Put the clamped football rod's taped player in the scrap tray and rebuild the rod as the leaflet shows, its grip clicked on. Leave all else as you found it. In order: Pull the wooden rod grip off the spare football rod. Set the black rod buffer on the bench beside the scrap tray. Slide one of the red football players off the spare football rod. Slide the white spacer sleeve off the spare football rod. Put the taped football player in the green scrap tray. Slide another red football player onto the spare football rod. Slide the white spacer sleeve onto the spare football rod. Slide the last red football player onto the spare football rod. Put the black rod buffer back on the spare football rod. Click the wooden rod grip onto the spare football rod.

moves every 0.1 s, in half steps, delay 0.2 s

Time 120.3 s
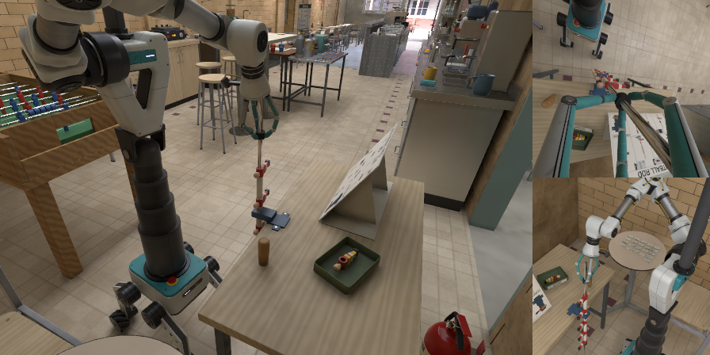C530 R497593464510594533570470565024t500483698i517511700m485511699e433494377

R500580504e522536500
R500560504e516528500
R500546504t500508498i481493493m516492494e512524498
R500530504t500503499i494497498m506497498e508516498
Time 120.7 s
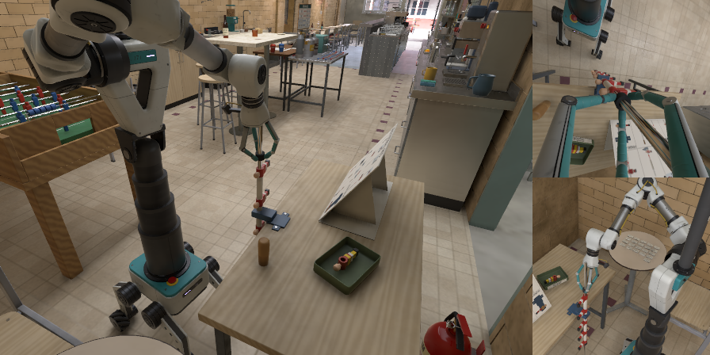C530 R497610464510594533570470565024t500483698i517511699m485511699e438501377

Rt500499500i501500500m500501500
Rt500498500i501500500m499501500
Rt500498500i502501500m499501500
Rt500498500i502501500m498501500
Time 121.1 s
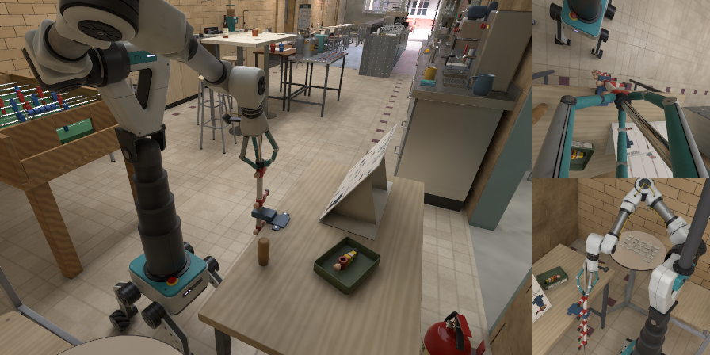C530 R497616464510594533570470565026t500482698i518511700m484511699e440503378

Rt500495500i505503500m495503500
Rt500492501i505503500m494502500
Rm495502500
Rm497500500
